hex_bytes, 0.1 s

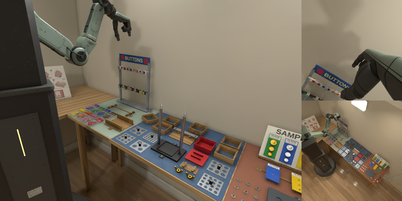R -183 11 1229, 19 95 23, 62 -30 72, 57, tips 20 4 149, 20 108 150, 8 52 89, -14 48 79. Base. Camera 552, 2 36 93, 100 -4 0

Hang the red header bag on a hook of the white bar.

81E75688B76F83079B9BF8008257DE8007CF7BF800800800800800800800800800
